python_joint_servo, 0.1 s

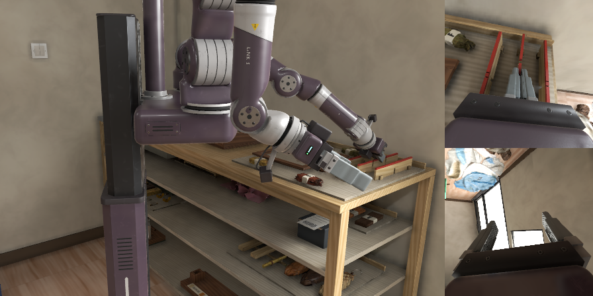R joints 79 17 47 121 -69 -62 -6, 295 -431 1055, 86 -12 -50, 13 99 -2, 94. L joints -10 85 26 17 99 -31 104, 736 187 895, 70 40 -60, 49 -87 -2, 5. Torso joints 824. Base. Camera -55 -1078 1277, 16 96 -25, 99 -16 1
right.servo_j([1.376, 0.296, 0.813, 2.107, -1.197, -1.077, -0.101])
right.gripper.move(0.094)
left.servo_j([-0.172, 1.487, 0.459, 0.294, 1.735, -0.547, 1.818])
left.gripper.move(0.005)
torso.move(0.824)
base.move(0.000, 0.000, 0.000)

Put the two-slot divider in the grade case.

left.servo_j([-0.172, 1.430, 0.507, 0.308, 1.727, -0.546, 1.827])
left.gripper.move(0.000)
